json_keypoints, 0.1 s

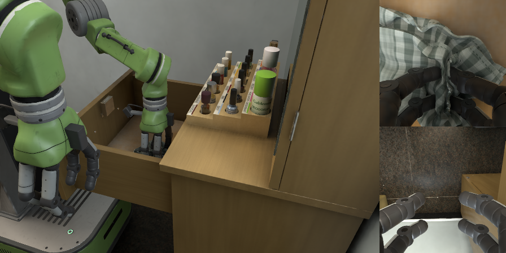R 452 -362 212, 0 0 -100, 0 100 0, 37, tips 19 -27 147, 18 27 147, -18 26 147, -18 -27 146. L 449 -28 19, 2 -8 -100, 0 100 -8, 2, tips 18 9 144, 18 -9 144, -18 -11 143, -18 10 142. Base. Camera 725 -612 564, -24 78 -57, 95 31 1
{"right": {"points": [451.9, -362.4, 331.7, 451.8, -390.9, 211.7, 451.7, -333.5, 211.8], "thumb": [18.7, -26.8, 146.6], "index": [18.4, 26.6, 146.8], "middle": [-18.4, 26.2, 146.7], "ring": [-18.4, -26.7, 146.5]}, "left": {"points": [446.4, -18.5, 139.1, 449.4, -16.9, 18.6, 449.4, -38.6, 20.3], "thumb": [18.4, 9.2, 143.8], "index": [18.4, -8.6, 143.8], "middle": [-18.4, -10.6, 142.9], "ring": [-18.4, 9.6, 142.4]}, "base": [0.0, 0.0, 0.000]}

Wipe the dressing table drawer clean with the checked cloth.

{"right": {"points": [453.0, -362.4, 331.1, 452.7, -391.0, 211.0, 452.7, -333.5, 211.1], "thumb": [18.7, -27.2, 146.7], "index": [18.4, 26.6, 146.9], "middle": [-18.4, 25.8, 146.2], "ring": [-18.4, -26.8, 146.4]}, "left": {"points": [443.0, 21.6, 123.9, 442.6, 39.1, 4.7, 442.6, 19.2, 3.5], "thumb": [18.4, -17.1, 127.8], "index": [18.4, 28.6, 117.6], "middle": [-18.4, 26.2, 118.8], "ring": [-18.4, -24.9, 120.0]}, "base": [0.2, 0.0, -0.001]}
